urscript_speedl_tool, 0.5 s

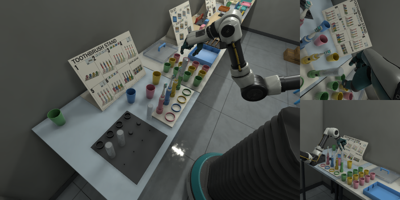R 229 375 655, 0 94 34, -99 -4 10, 29, tips 15 17 125, 15 77 125, 6 44 74, -10 40 66, -21 39 59. Base. Camera 643, 6 76 65, 100 -8 0

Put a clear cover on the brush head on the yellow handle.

speedl(in_tool([-0.003, -0.002, -0.001, 0.00, 0.00, 0.00]), a=5)
rq_move(179)
set_thumb([0.000, 0.000, 0.000])
set_index([0.000, 0.000, 0.000])
set_middle([0.000, 0.000, 0.000])
set_ring([0.000, 0.000, 0.000])
set_little([0.000, 0.000, 0.000])
set_base([0.001, 0.007, 0.023])
